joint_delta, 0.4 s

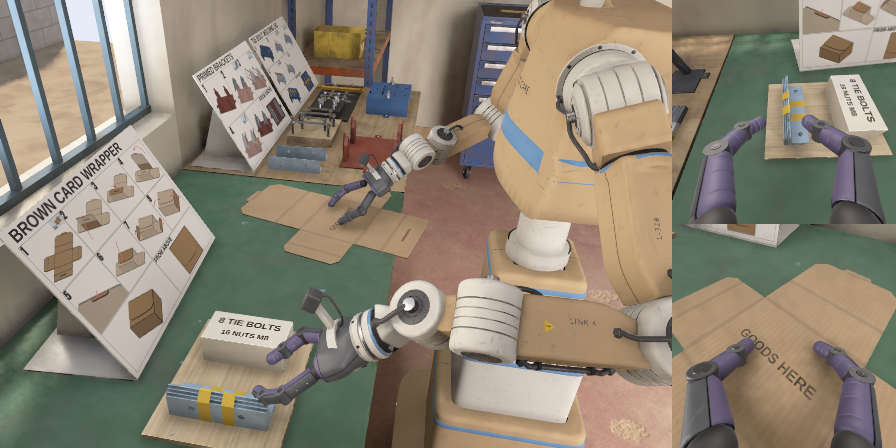R joints 10 27 -48 103 3 -39 121, 446 -117 19, 73 37 -58, 45 -89 0, 69, tips 0 -43 146, 0 43 147. L joints -20 46 29 109 -44 -25 150, 426 513 127, 82 0 -58, 0 -100 0, 41, tips 0 29 146, 0 -29 147. Torso joints 537. Base. Camera 259 987 664, 15 -84 -52, -98 -19 2

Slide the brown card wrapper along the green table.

R504486497463504524493501t500499500i500500500 L504501497497500500500501t500500500i500500499
